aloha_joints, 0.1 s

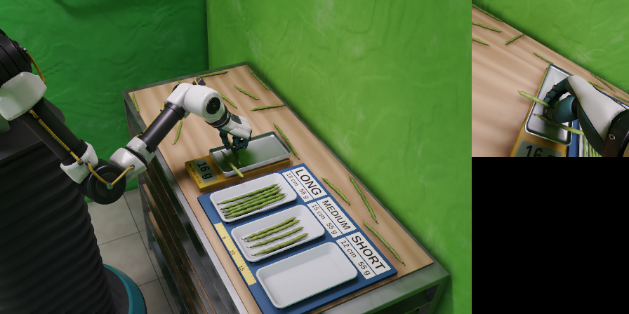R joints 13 22 102 14 -81 32, 499 -351 74, 0 18 -98, 90 -42 -7, 7, tips 15 36 124, 24 57 126, 6 58 125, -10 40 64, -21 39 58. Torso joints 428. Base. Camera -278 -1133 966, 54 54 -65, 70 -71 0
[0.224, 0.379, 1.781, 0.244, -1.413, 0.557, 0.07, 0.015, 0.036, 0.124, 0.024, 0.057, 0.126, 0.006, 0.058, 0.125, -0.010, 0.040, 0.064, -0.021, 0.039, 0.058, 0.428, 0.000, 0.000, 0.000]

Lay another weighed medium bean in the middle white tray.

[0.202, 0.466, 1.844, 0.232, -1.480, 0.719, 0.00, 0.016, 0.039, 0.123, 0.024, 0.055, 0.125, 0.006, 0.057, 0.125, -0.010, 0.041, 0.063, -0.021, 0.039, 0.058, 0.428, 0.000, 0.000, 0.000]
